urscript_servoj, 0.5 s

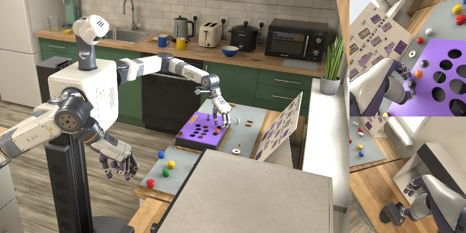R joints 96 95 -65 105 103 -84 -8, 421 -480 317, 0 0 -100, 94 35 0, 35, tips 15 22 124, 23 72 126, 6 72 125, -10 41 66, -21 39 60. L joints 77 71 -83 99 89 -49 -7, 569 333 96, 0 0 -100, -83 56 -1, 33, tips 15 -23 124, 23 -71 125, 6 -71 125, -10 -41 59, -22 -41 53. Torso joints 701. Camera 796 -1181 897, -26 85 -45, 95 31 2
servoj([1.6831, 1.6655, -1.1345, 1.8311, 1.8040, -1.4629, -0.1350]) # right
rq_move(163) # right
set_thumb([0.015, 0.022, 0.124]) # right
set_index([0.023, 0.072, 0.126]) # right
set_middle([0.006, 0.072, 0.125]) # right
set_ring([-0.010, 0.041, 0.066]) # right
set_little([-0.021, 0.039, 0.060]) # right
servoj([1.3510, 1.2308, -1.4471, 1.7302, 1.5600, -0.8522, -0.1249]) # left
rq_move(168) # left
set_thumb([0.015, -0.023, 0.124]) # left
set_index([0.023, -0.071, 0.125]) # left
set_middle([0.006, -0.071, 0.125]) # left
set_ring([-0.010, -0.041, 0.059]) # left
set_little([-0.022, -0.041, 0.053]) # left
set_torso([0.701])

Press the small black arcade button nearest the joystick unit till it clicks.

rq_move(161) # right
set_thumb([0.016, 0.021, 0.125]) # right
set_index([0.024, 0.073, 0.126]) # right
set_ring([-0.010, 0.041, 0.065]) # right
servoj([1.3154, 1.2301, -1.4188, 1.7326, 1.5682, -0.7201, -0.1415]) # left
rq_move(163) # left
set_thumb([0.015, -0.022, 0.124]) # left
set_index([0.024, -0.071, 0.125]) # left
set_middle([0.006, -0.072, 0.125]) # left
set_ring([-0.010, -0.041, 0.066]) # left
set_little([-0.021, -0.040, 0.058]) # left
